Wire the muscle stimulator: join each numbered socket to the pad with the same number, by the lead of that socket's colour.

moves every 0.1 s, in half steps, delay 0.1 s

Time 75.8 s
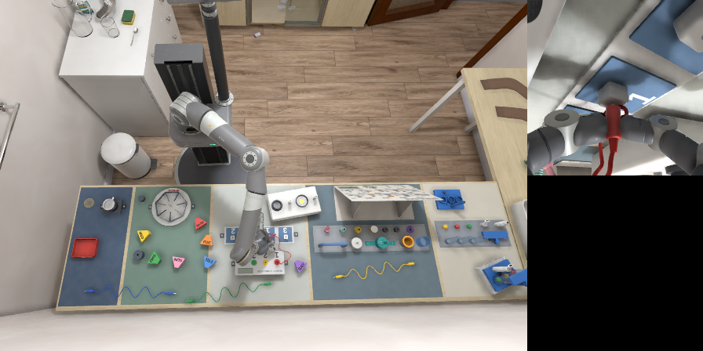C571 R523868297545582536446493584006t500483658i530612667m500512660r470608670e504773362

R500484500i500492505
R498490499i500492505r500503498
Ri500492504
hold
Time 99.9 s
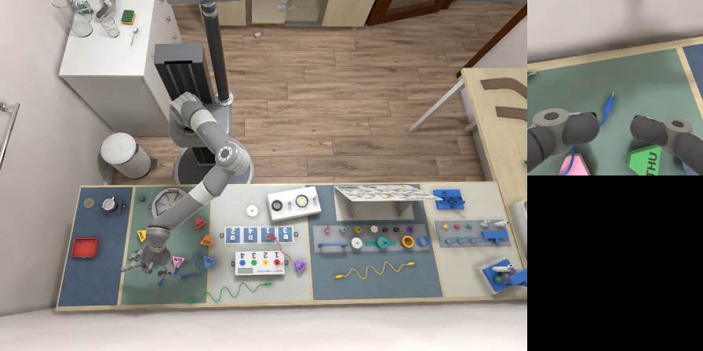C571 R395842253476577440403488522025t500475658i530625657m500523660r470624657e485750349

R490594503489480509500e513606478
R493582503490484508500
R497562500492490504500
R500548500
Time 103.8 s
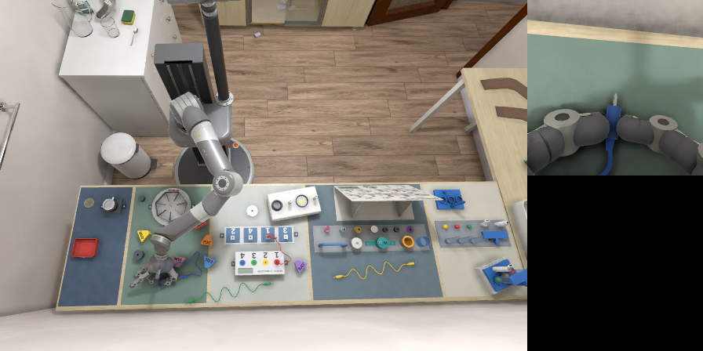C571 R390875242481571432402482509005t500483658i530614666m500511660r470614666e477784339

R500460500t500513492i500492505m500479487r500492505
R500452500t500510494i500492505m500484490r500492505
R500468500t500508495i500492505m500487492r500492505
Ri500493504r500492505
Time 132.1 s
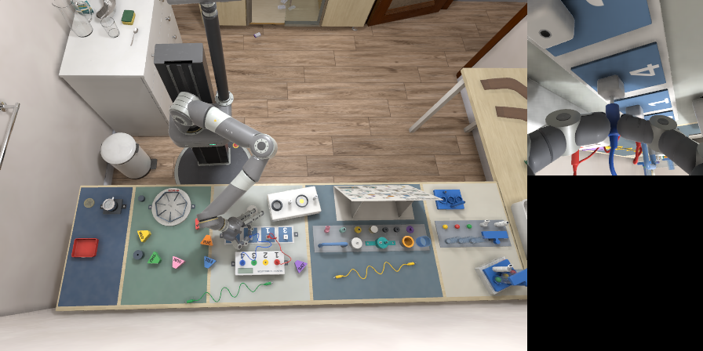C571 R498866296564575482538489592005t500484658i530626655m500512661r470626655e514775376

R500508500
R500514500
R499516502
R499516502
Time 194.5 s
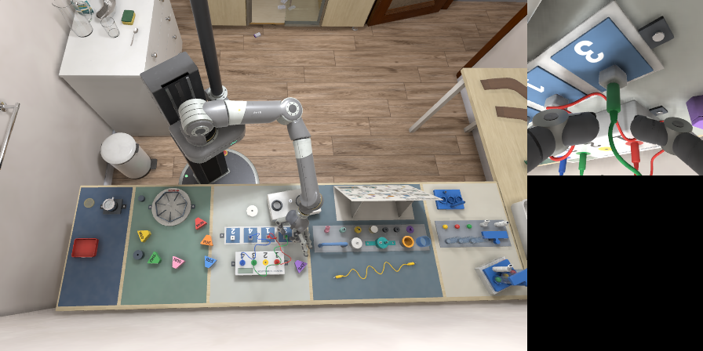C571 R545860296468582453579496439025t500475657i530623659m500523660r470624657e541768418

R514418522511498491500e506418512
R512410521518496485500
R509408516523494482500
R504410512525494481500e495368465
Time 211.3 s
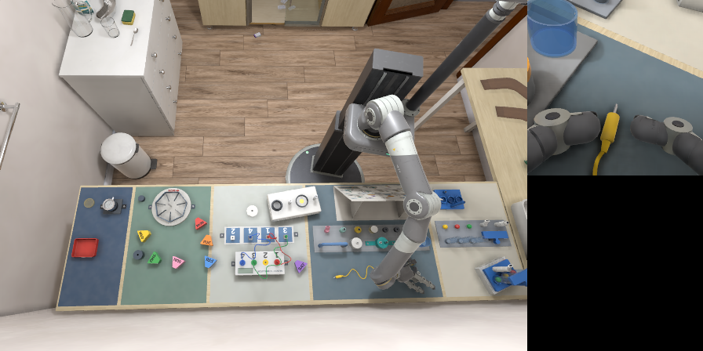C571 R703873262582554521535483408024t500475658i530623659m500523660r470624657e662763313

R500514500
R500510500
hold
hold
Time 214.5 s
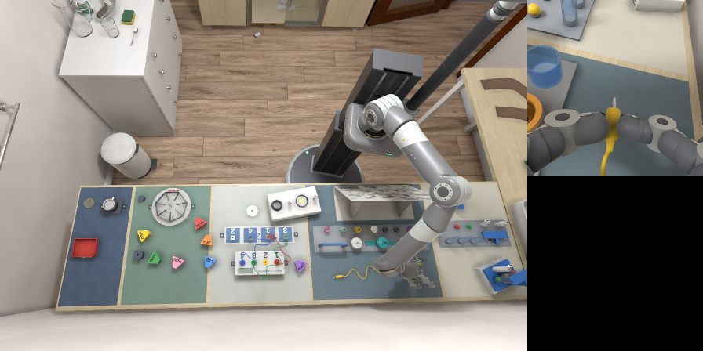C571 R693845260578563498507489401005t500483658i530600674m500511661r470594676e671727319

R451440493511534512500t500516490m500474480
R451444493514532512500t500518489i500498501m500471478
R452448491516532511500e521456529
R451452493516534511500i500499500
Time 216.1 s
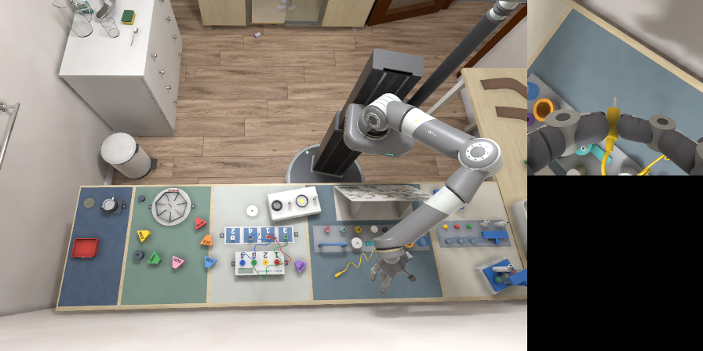C571 R647809254544586474418527449005t500483658i530594676m500511661r470594676e677701334

R443474494517534497500e493506493
R442476496517534497500
R442478496517534497500
R442480496515534496500
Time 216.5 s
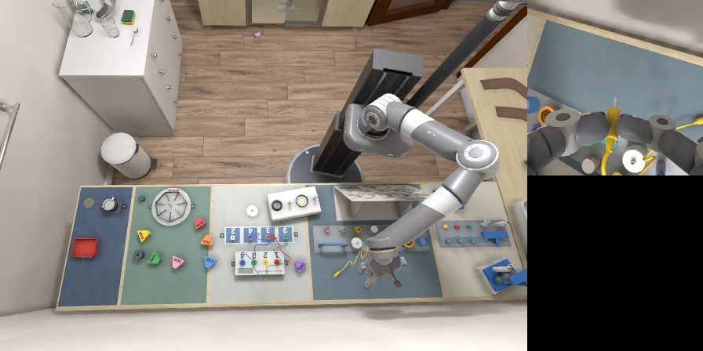C571 R635803253539588474409533476005t500483658i530594676m500511661r470594676e675702332

R438482498515536496500
R438484498514536498500e485514482
R438486498514534498500e484518481
R440490499514534498500e479518481
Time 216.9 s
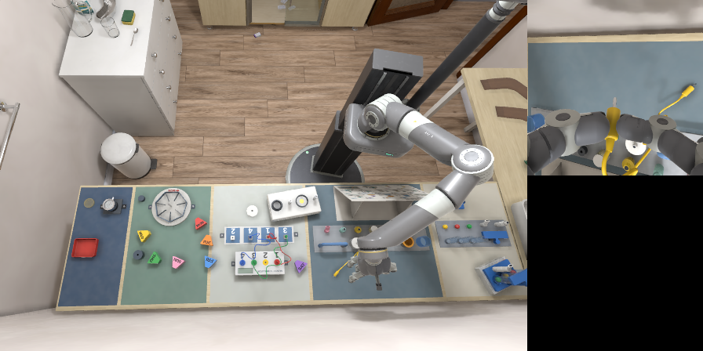C571 R621800253534590474407537505005t500483658i530594676m500511661r470594676e671705329

R437494500515536496500e476518478
R435496498513536495500e473520476
R435502498512534496500
R436504501512534496500
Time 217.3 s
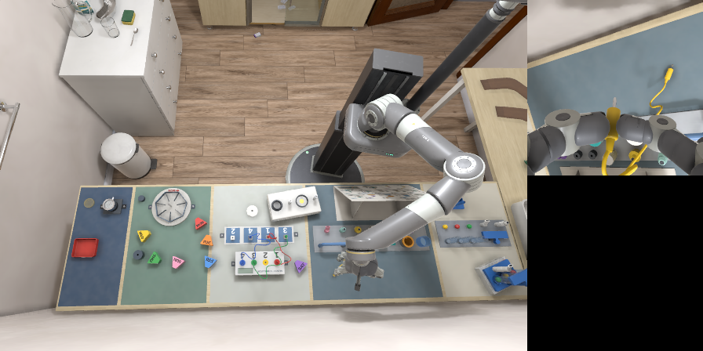C571 R607799253530592475414538534005t500483658i530594676m500511661r470594676e665709323

R437506502513536495500
R437508502513536495500
R434510503513536495500
R434512503513536495500e461536475
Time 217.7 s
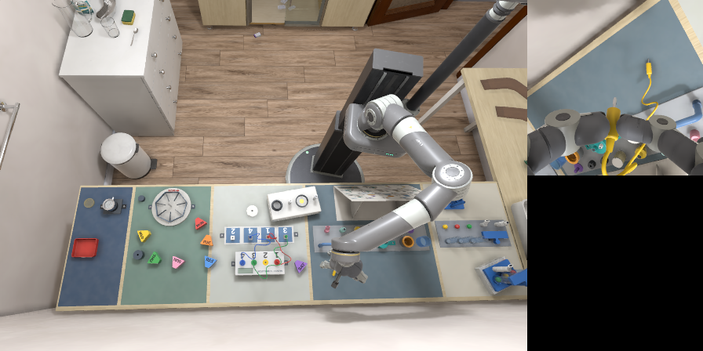C571 R593801253528593477429536560005t500483658i530594676m500511661r470594676e657714318

R436512504513534495500
R436514504513534495500
R436514504515536493500
R435516506513536492500
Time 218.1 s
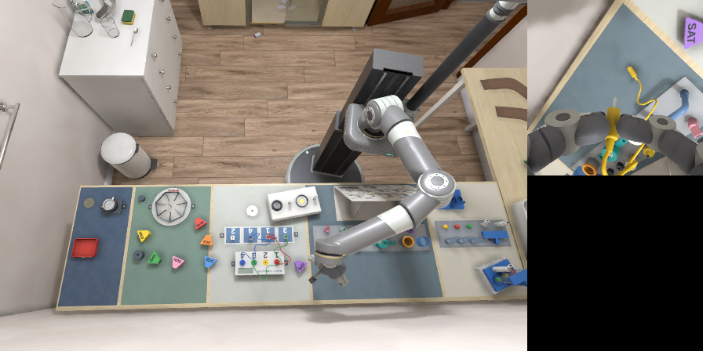C571 R579804254526594480449531581005t500483658i530594676m500511661r470594676e646722314

R435516506513534492500
R437516507513534492500e439536486
R435516508511534491500t500518489m500471477e435538488
R434520510512534489500
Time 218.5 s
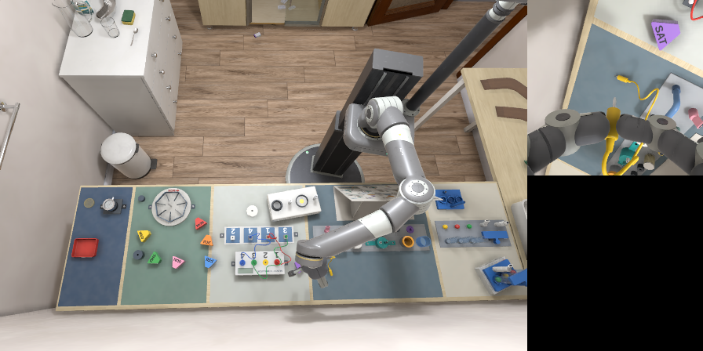C571 R564808256528594483474524594005t500483658i530594676m500511661r470594676e633729311

R433520509511536488500
R432524511511536488500
R433526512509534487500
R435530513508534486500
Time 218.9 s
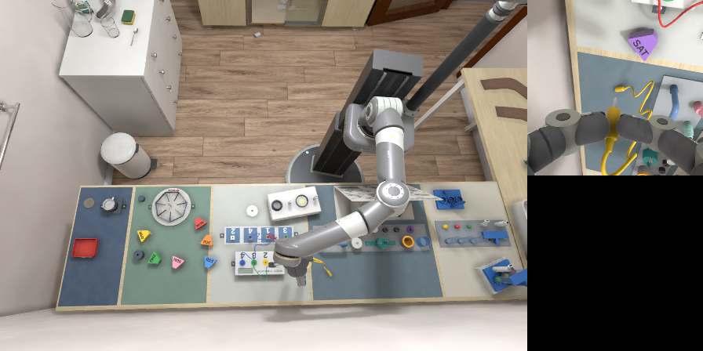C571 R550813258533593484502517599005t500483659i530594676m500511661r470594676e616736312

R432534516508534486500
R432538516506534485500e420546520
R432544516503536485500
R433554519502536487500
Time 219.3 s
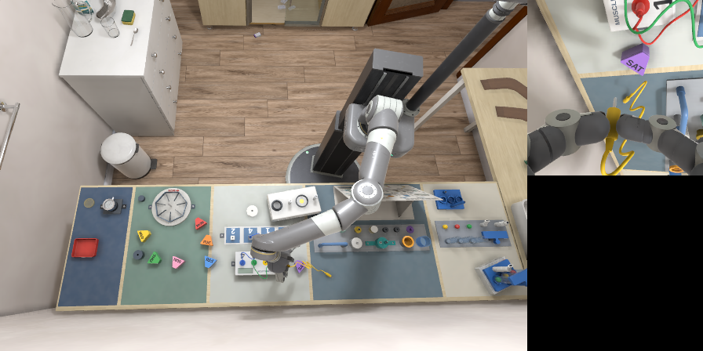C571 R535821261539590479530509595005t500483659i530594676m500511661r470594676e597746316

R435560520500534486500
R439572521498534486500
R442582520495534487500
R456580518494528491500
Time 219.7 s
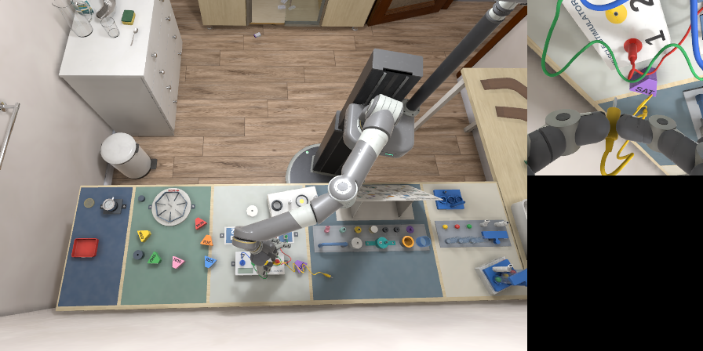C571 R520839266542585467556504583005t500483659i530594676m500511661r470594676e582757324

R473570510495518497500e482546519
R489548502497510500500t500520487m500470478
R497522500
hold
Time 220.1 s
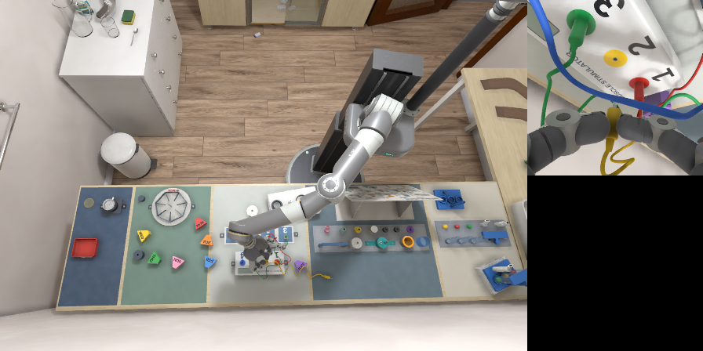C571 R518847267541584463562504579005t500484659i530594676m500511661r470594676e578764328

Rt500517489i500499501m500473481r500499501
R501498498500500500500t500514492i500495502m500478486r500495502
Rt500510494m500483490
Ri500498500r500499500
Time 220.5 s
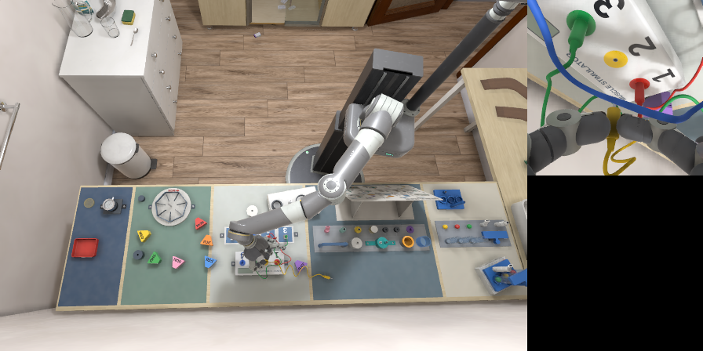C571 R518847267541584463562504579005t500484659i530591678m500511662r470590678e578764327

R500500500i500502499r500502499
R498514499
R497538498i500503499r500503499
R496550499
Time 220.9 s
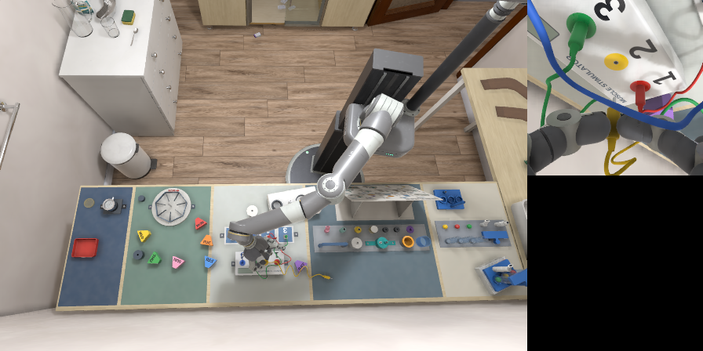C571 R518851266541584464561504579005t500484659i530592677m500512662r470592677e577767329

R496546499500502500500t500511493i500502499m500481488
R498532499t500513492m500479486
R500524500t500510494i500500501m500483489
R500520500i500500501
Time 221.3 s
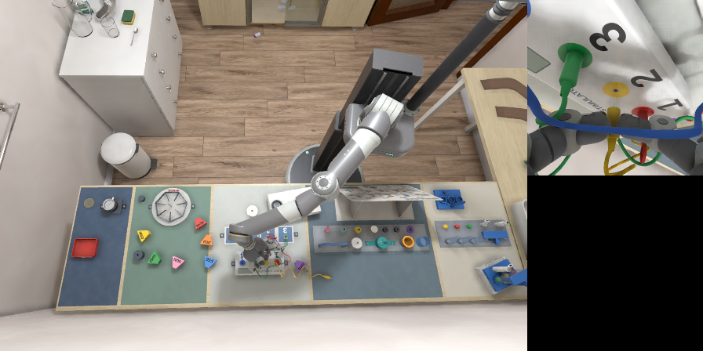C571 R517859266541584463562504578005t500484659i530594676m500512662r470594677e574771332

R500516500498500499500
R500510500i500500499
Rt500511494i500501499m500481489
R500504500t500513492i500501499m500479486r500501500
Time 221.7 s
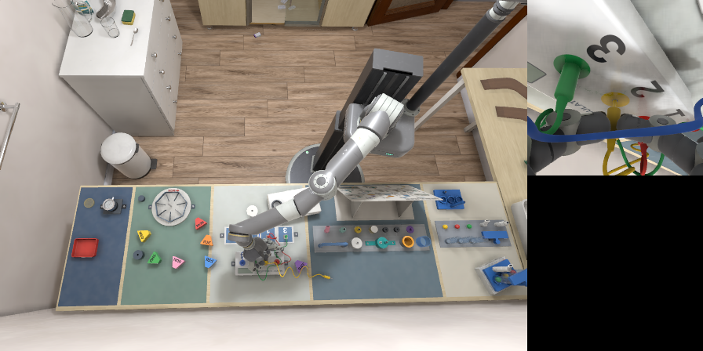C571 R517861266541583463562504578005t500484659i530594677m500511662r470594677e572773334

Rt500515491m500476484
Rt500517490m500474482
Rt500518488m500471479
R500506500t500520487m500469477
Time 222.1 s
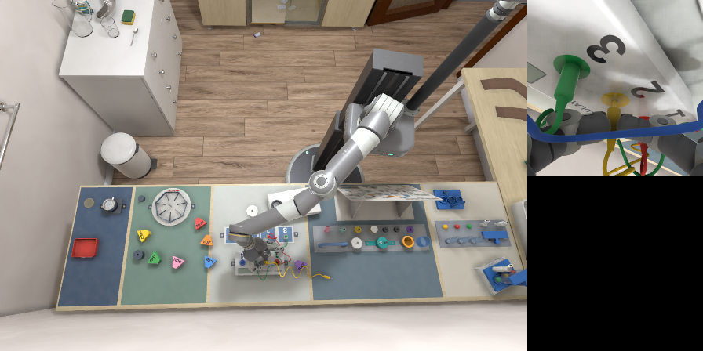C571 R517861266541583463562504578005t500484659i530595676m500512662r470595677e572773334

R500512500
R500518500
R500518500
R502518501
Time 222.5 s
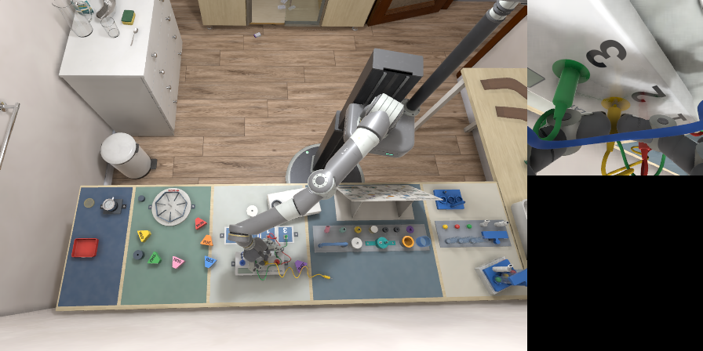C571 R517862266541583462562505578005t500484659i530595676m500512661r470595677e571774335

R500520500
R500518500
hold
hold
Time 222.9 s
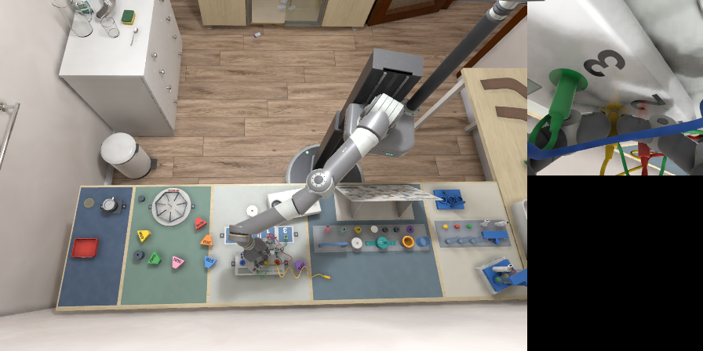C571 R517864266541583462562504578004t500484659i530595676m500511661r470595677e571775336

R500506500t500520486
R500502500t500514490i500508496m500478484r500508496
R500488500501504498500t500503495i500520489m500495494r500520488
R501472498503506495500t500495498i500520488m500508498r500521487
R507464493502508494500t500493499i500516489m500510499r500518488
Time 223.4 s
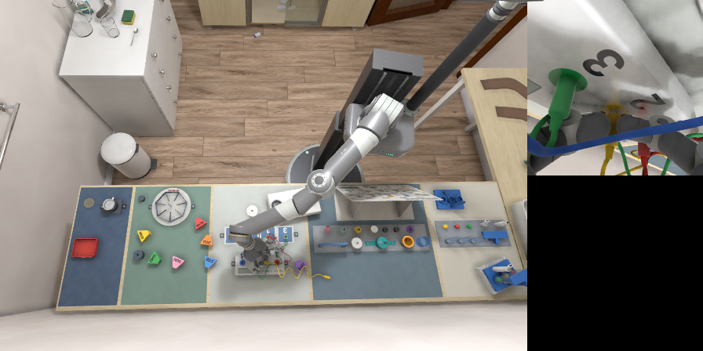C571 R517863266542583462564503577005t500483658i530608669m500512660r470607670e572773334

R511468491502508494500t500493500i500514489m500510501r500517486
R510484492t500496500i500512490m500505501r500516486e512498489
Rt500499500i500506495m500501500r500512488
Ri500501499r500505495
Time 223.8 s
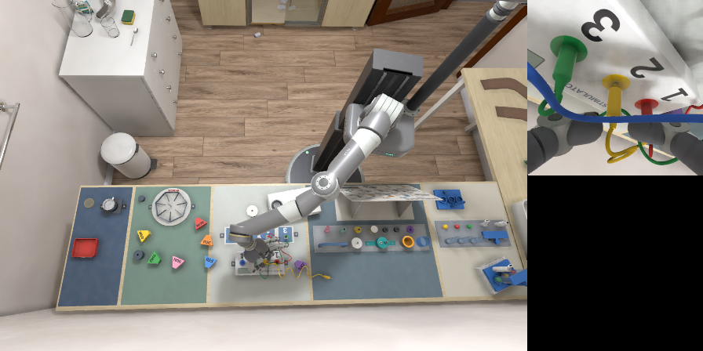C571 R519857264543582462567500574021t500477657i530625657m500521660r470628653e575771332

hold
hold
Rr500503497
R501500498t500504500m500496500r500499500
R505500496t500505500m500495500r500498502
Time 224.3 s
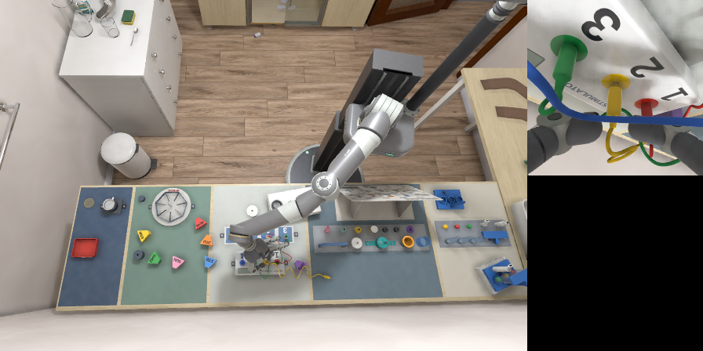C571 R519857264543582462567500574021t500477658i530625657m500521660r470628654e574771332

R506500495
R505500496t500504500m500495500
Rm500495500r500501499
Rt500503500m500495500
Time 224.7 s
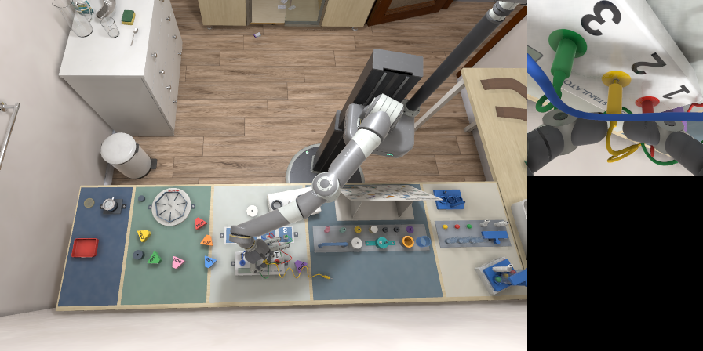C571 R520857264543582462567500574010t500482658i530625657m500515660r470625657e575771331

Rt500504500m500495500
Rt500504500m500495500
Rt500504500m500501500r500501499
Rt500503498i500499501m500493496
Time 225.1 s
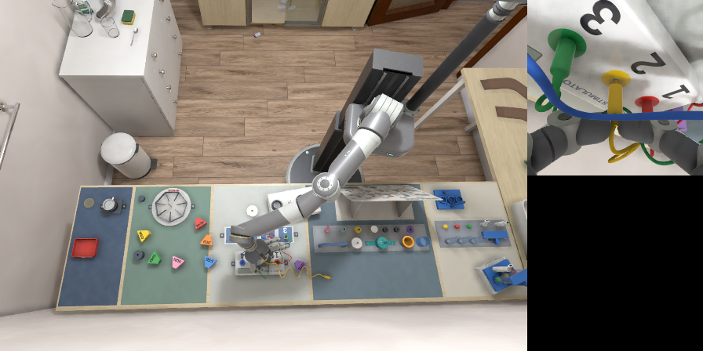C571 R520857264543582462567500574004t500485658i530625657m500512661r470623658e575771331

R500502500t500510494i500494505m500482489r500498502
R500508500t500515489i500493506m500472481r500495504
R500514500t500517488i500492506m500470478r500491507
R498518503t500516490i500492506m500474482r500491507
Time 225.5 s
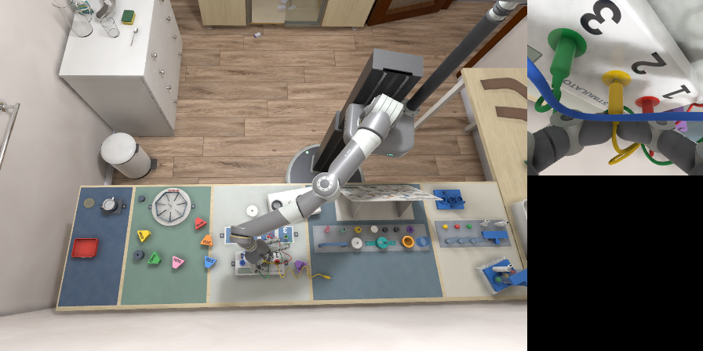C571 R520858263543582462567500574000t500488656i530619662m500507658r470618663e575772332

R498518503i500492506m500476484r500495504
R498518503t500514493i500492505r500498501
R496520502i500492505m500476486r500499501
R496520502i500492505r500498501
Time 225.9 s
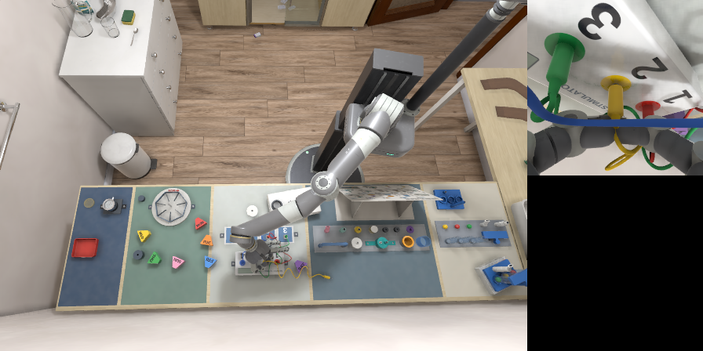C571 R520859263543582461567500574000t500490654i530609669m500506656r470609670e574773333

Ri500492505r500496502
Ri500492504r500497502
Ri500494503r500496502
Ri500495502r500496502
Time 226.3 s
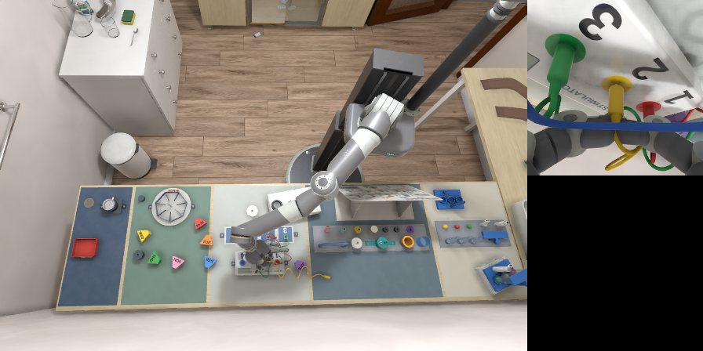C571 R520859263543582462567500574000t500490654i530599674m500506656r470606671e574773333

Ri500496502
R498518503m500477486r500498501
R499512502t500508496i500506497m500485492r500505497
R500506500t500497501i500519489m500501500r500515490
R500504500t500489504i500524485m500513504r500520486
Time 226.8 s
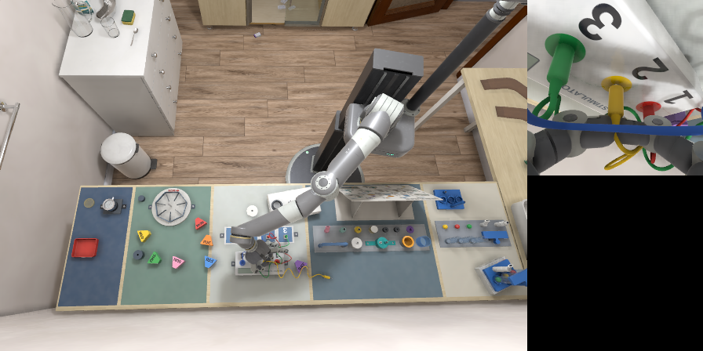C571 R520859263543582462567500574000t500489654i530599674m500507656r470604672e574773332

Rt500488504i500519487m500515504
Rt500489503i500513490m500515504r500510492
R500498500t500495501m500506502
Rm500501500
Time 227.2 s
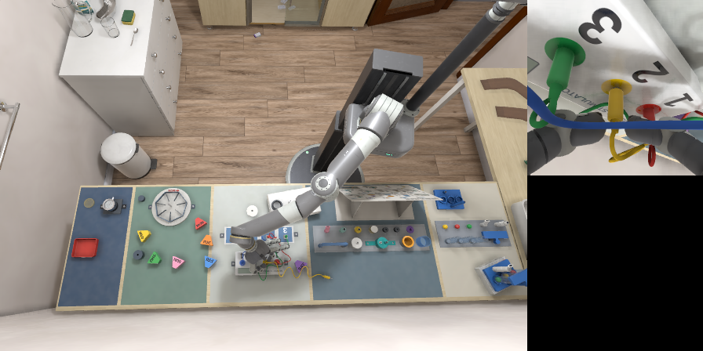C571 R520860263543582462567500574021t500478658i530623658m500522660r470624658e574773332

Rm500498500
R500494500
R499490502
R497490505
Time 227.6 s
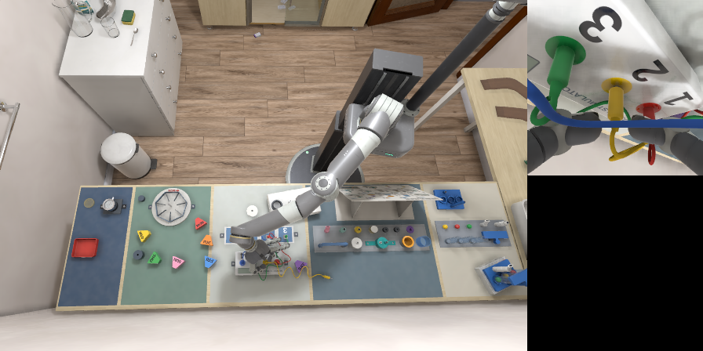C571 R520859263543582462567500574021t500477658i530625657m500521660r470625657e575772332

R493492507
R494494505
R498498503
hold
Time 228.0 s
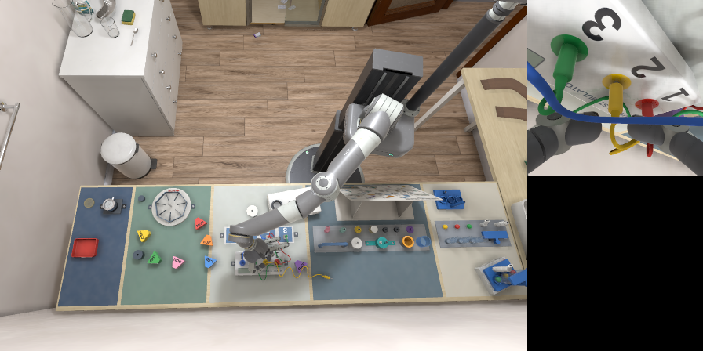C571 R519857264543582462567500574021t500477658i530625657m500520660r470625657e574771332

hold
R499500502t500505500m500495500
R495500504
Rm500495500
Rt500504500m500495500
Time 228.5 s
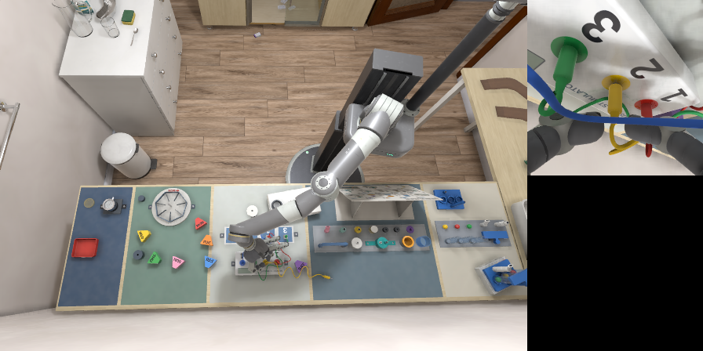C571 R518857265543582462567500574012t500481658i530625657m500516660r470625657e573771333

Rm500495500
Rt500504500m500495500
Rt500504500m500495500
Rt500504500m500498500
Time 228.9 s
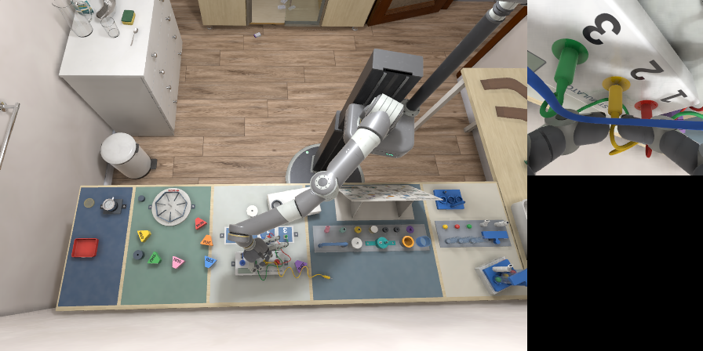C571 R518857265543582462567500574004t500484658i530625657m500511661r470625657e573771333

Rt500505499m500500499
Rt500505499m500500499
R500508500t500503497i500499501m500493496r500499501
R502516501i500497503r500497503
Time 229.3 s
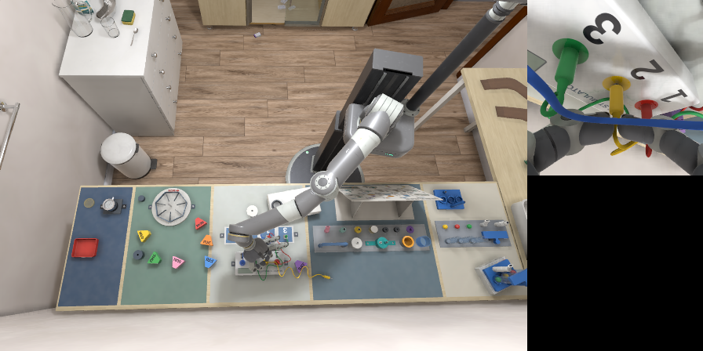C571 R518857265543582462567500574002t500487658i530625657m500512660r470625657e573771333

R500520503t500502498m500492497
R499524502i500497503r500497503
R500526503
R500528503
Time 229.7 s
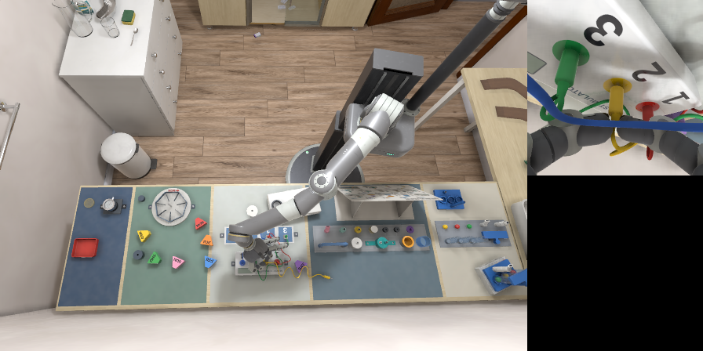C571 R518859265543582461567500574003t500485657i530621660m500511659r470621661e572773334

hold
R499522504
hold
hold
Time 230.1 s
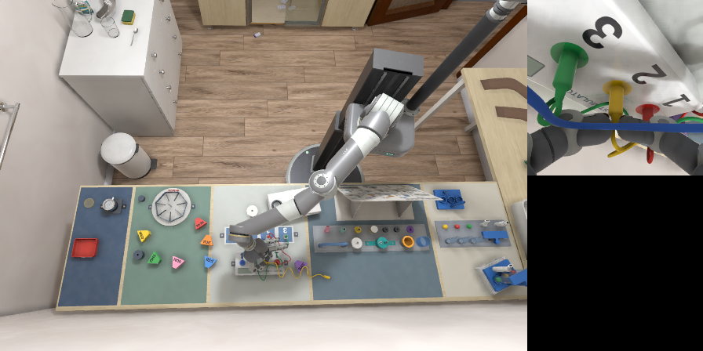C571 R518859264543582461567500574003t500486657i530620661m500512659r470620662e572773334

R499510502
R500500500
R500498500r500501499
Ri500500499m500492497
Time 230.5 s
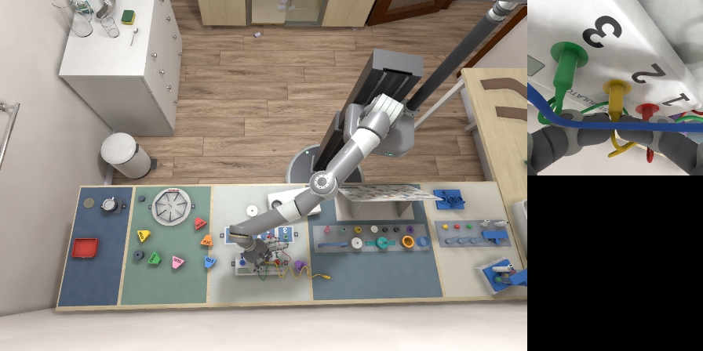C571 R518859264543582462567500574002t500486658i530620662m500511660r470619662e573772333

Rt500504498m500492496r500500499
Rt500505497i500500499m500491495r500501499
Ri500502498r500501499
Rt500506497m500490495
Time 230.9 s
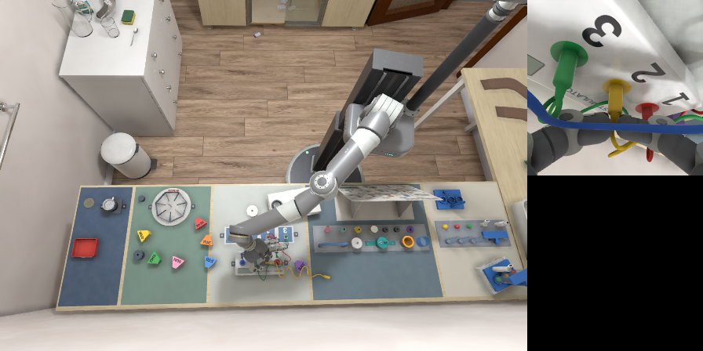C571 R518859265543582462567500574002t500486658i530614666m500511660r470615665e573772333

Ri500505496r500504497
Rt500502498i500508493m500495496r500505496
Rt500495500i500509493m500505499r500505496
Rt500490501i500508493m500511499r500505496
Rt500490500i500508493m500512500r500505495
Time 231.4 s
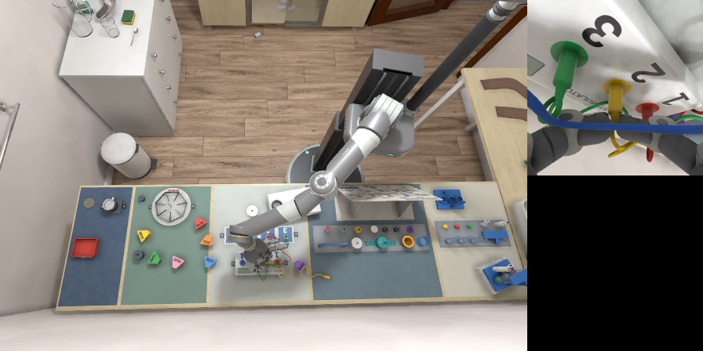C571 R518859264543582462567500574006t500483658i530618663m500513659r470620661e573772333

Ri500505496m500508501
Ri500505496r500505496
Rt500499500i500504496
R500496500i500502498
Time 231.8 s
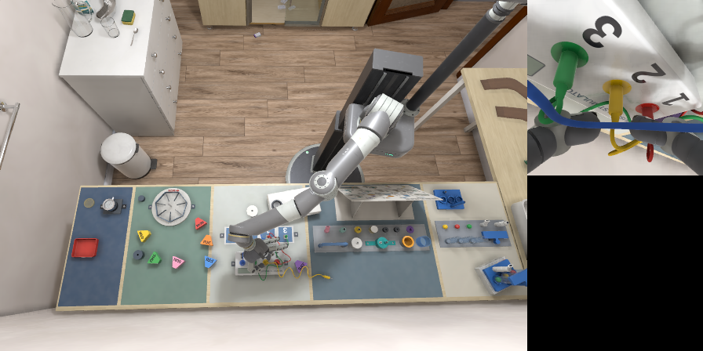C571 R518859265543582462567500574024t500475658i530623658m500522660r470621660e573772333

R502474501i500503498r500503497
R505448503
R509434504503494502500i500502498e528464471
R511436505504486505500r500503497
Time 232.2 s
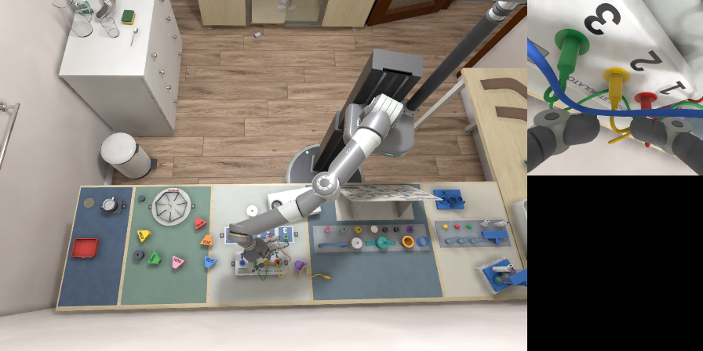C571 R519851265543582462567500574024t500475658i530624657m500523660r470622659e577766328

R511442505504476508500
R514448505505470513500
R517452504503466517500
R520456502501464516500
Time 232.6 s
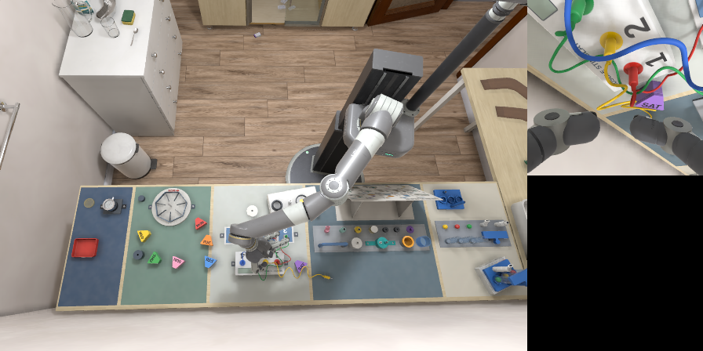C571 R521839266541587472552503585024t500475658i530625657m500523660r470622659e583758324

R520464502500466517500
R522468501497466518500
R527472500495466518500e555478470
R530476499495466518500
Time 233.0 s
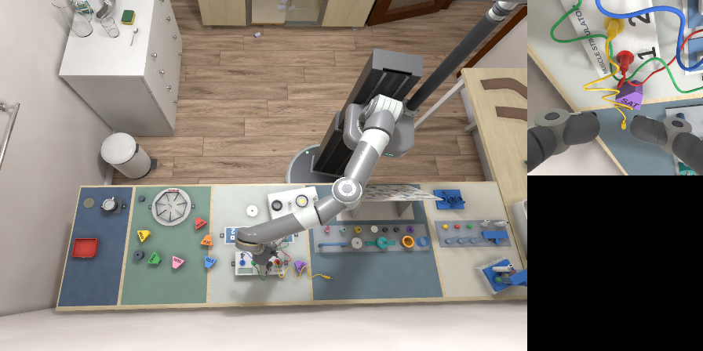C571 R527830267534592481524512596024t500475658i530625657m500523660r470622659e593751318

R531482497493466517500
R534486497491466516500
R534490497491468516500
R534492497491468516500
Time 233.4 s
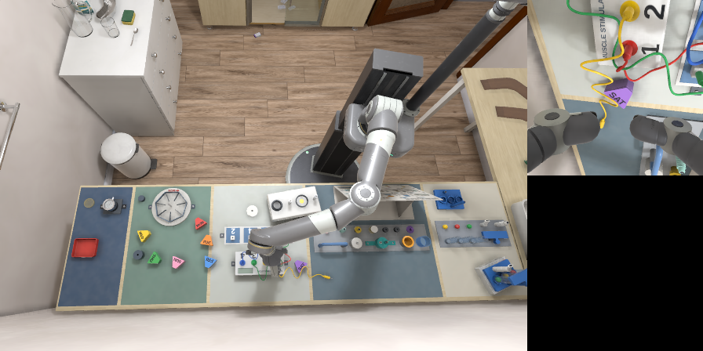C571 R533827267528594482500519598024t500475658i530625657m500523660r470622659e607746313

R534496497491466513500
R534496497489466512500
R534498497488468514500e553484491
R534498497488468514500e552488492
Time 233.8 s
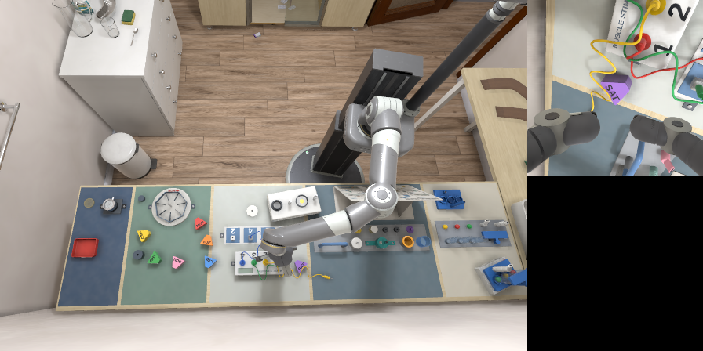C571 R540826266522595480473526593024t500475658i530625657m500523660r470622659e618741310

R534500497489466512500
R532502496489466512500
R532502496488466511500
R534500497488466511500
